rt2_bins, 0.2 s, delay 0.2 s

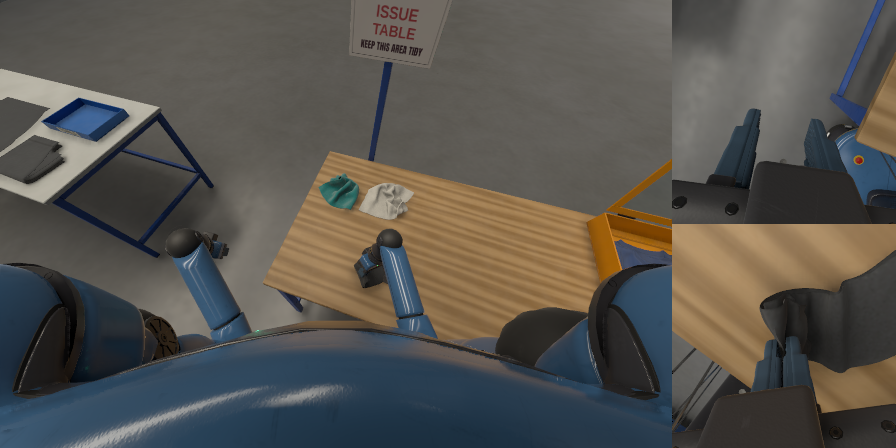R 363 -104 67, -13 26 -96, 45 -84 -29, 6. L 400 403 192, 32 15 -93, -15 -97 -21, 42. Base. Head 0 60. Camera 97 0 898, 50 0 -87, 0 -100 0

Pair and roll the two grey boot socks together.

0 131 124 127 147 139 133 238 128 128 128 128 128 128 141 128 128 128 128 128
